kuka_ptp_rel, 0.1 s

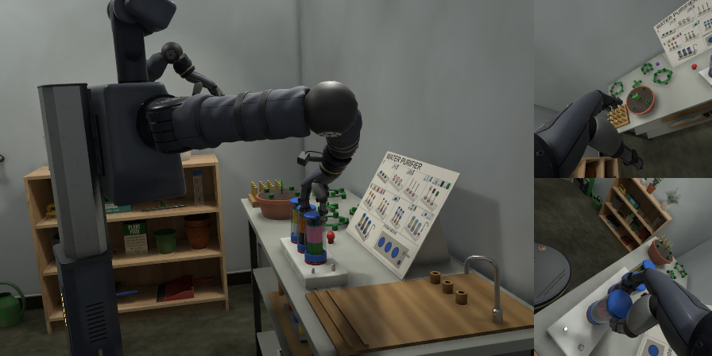R joints 101 61 -117 112 120 -46 -55, 435 -189 161, -1 0 -100, 3 100 0, 49, tips 15 15 124, 24 78 125, 6 78 125, -10 41 57, -21 41 52. L joints 93 89 -53 120 96 -90 23, 403 379 427, 0 0 -100, -98 18 0, 96, tips 15 12 123, 21 -106 124, 4 -106 125, -13 -107 122, -28 -104 102. Torso joints 709. Base. Camera -261 -1140 502, 50 85 -20, 86 -51 -5

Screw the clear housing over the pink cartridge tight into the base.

R: PTP_REL {A1 1.34, A2 0.63, A3 -3.12, A4 2.58, A5 -8.34, A6 4.45, A7 12.50}
R: GRIP(33.7)
L: PTP_REL {A1 -0.65, A2 0.84, A3 -0.60, A4 0.67, A5 -0.20, A6 1.33, A7 -0.14}
SET_torso({t1 6.1})
